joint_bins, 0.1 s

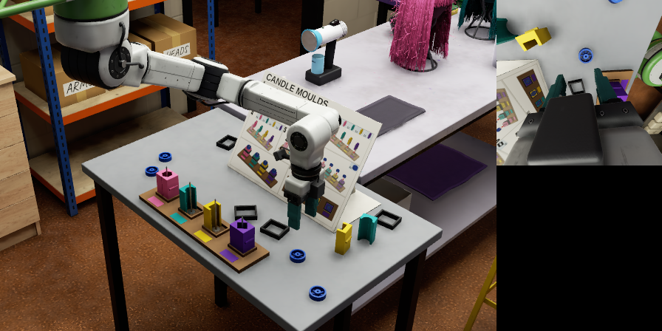R joints -17 62 95 97 -62 -89 1, 670 -266 970, -1 1 -100, -99 -14 1, 56. Torso joints 591. Base. Camera -291 -1131 1944, 57 62 -54, 74 -67 0

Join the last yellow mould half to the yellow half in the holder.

139 130 121 108 125 130 132 152 127 128 128 128
